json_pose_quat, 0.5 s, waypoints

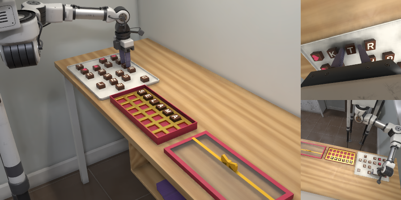R 729 284 29, 1 0 -100, 0 -100 0, 42. Base. Camera 62 -1114 706, 43 76 -50, 86 -51 -4
{"arm": {"position": [0.729, 0.284, 0.029], "rotation": [0.000, 1.000, 0.000, 0.005], "gripper": 0.042}, "base": [0.000, 0.000, 0.000]}

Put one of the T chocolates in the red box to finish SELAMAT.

{"arm": {"position": [0.729, 0.284, 0.025], "gripper": 0.027}}
